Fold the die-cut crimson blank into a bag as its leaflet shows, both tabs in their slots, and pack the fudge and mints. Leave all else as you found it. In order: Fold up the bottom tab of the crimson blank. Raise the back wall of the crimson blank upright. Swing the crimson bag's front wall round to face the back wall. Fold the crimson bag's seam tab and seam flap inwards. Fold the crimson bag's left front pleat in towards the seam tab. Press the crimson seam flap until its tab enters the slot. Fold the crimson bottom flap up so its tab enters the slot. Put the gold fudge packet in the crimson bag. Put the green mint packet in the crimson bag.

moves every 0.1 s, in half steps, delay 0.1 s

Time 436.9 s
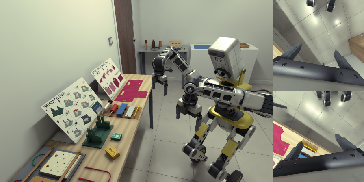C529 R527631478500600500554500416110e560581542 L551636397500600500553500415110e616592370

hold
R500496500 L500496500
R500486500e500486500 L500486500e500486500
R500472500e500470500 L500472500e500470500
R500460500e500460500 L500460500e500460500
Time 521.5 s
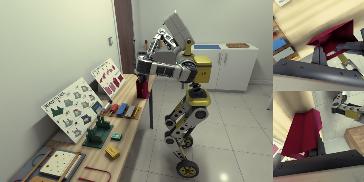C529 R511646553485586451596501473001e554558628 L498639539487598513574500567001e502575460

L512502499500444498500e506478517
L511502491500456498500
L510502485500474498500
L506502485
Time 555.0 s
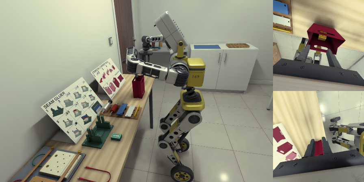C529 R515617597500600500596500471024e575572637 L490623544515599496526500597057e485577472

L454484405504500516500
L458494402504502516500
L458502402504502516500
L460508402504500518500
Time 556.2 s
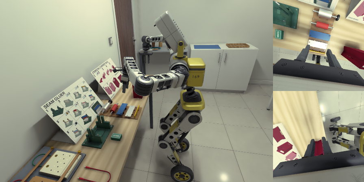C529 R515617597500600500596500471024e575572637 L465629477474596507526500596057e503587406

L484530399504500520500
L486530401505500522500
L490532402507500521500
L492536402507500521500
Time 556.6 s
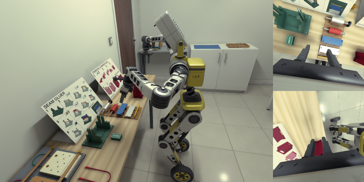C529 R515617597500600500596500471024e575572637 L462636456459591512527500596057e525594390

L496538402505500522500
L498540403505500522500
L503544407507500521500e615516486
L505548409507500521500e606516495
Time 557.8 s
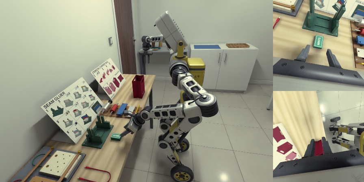C529 R515617597500600500596500471024e575572637 L464661418433572519527500596057e565599384

hold
hold
L498498500
hold
L498498500
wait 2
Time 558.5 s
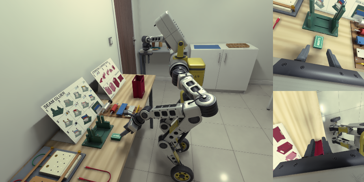C529 R515617597500600500596500471024e575572637 L463660418433572519527500596057e565599384

L490516503
L481534506
L477540507
L477536507
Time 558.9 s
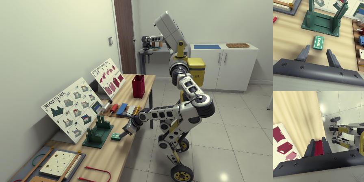C529 R515617597500600500596500471024e575572637 L459667419433572519527500596057e559599384

L479534507
L479532507
L482526504
L486518504
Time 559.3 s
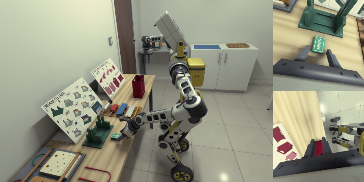C529 R515617597500600500596500471024e575572637 L455673420433572519527500596057e551600384

hold
L498502502
L500500500
L500500500500500500497
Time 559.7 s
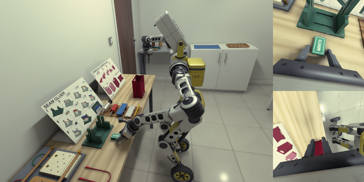C529 R515617597500600500596500471024e575572637 L454674420433572519527500596057e549600384

hold
L500500500498500500497
hold
L500500500500500500497
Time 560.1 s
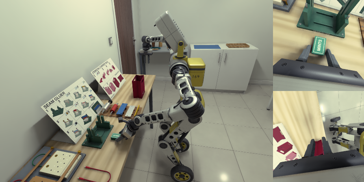C529 R515617597500600500596500471024e575572637 L454674420433572519527501596051e549600384

hold
L500500500500500500497
hold
L500500500500500500497
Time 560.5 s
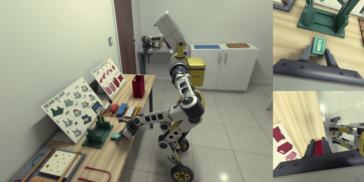C529 R515617597500600500596500471024e575572637 L454674420433572519527500596045e549600384

hold
L500500500500500500497
hold
L500500500500500500497
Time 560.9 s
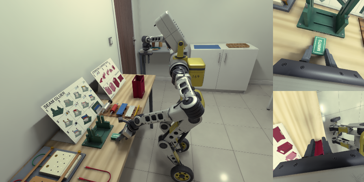C529 R515617597500600500596500471024e575572637 L454674420433572519527500596039e549600384

hold
L502494500
L504482500500500500497
L508468497
L510458497e536502498
L514452496
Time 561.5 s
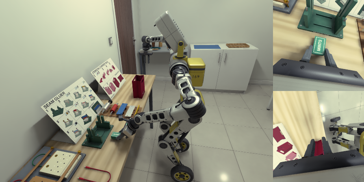C529 R515617597500600500596500471024e575572637 L456669420433572519527500596039e554600384

L514450496
L512462497
L506482499
hold
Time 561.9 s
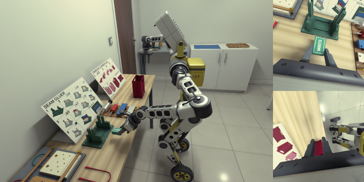C529 R515617597500600500596500471024e575572637 L458660419433572519527500596039e559600384

hold
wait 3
L498500498
hold
hold
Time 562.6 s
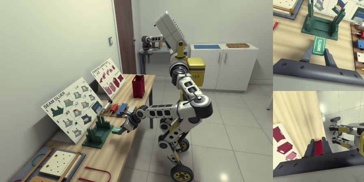C529 R515617597500600500596500471024e575572637 L458660419433572519527500596039e559600384

hold
L503482510500500498500
L507460521500500496500
L511440539499500492500
L515430553497500488500
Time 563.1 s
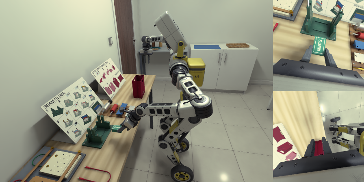C529 R515617597500600500596500471024e575572637 L459652424435574518527500596039e559600384

L516428565496500486500
L519432570496500486500
L519438574496500486500
L520444578496500484500
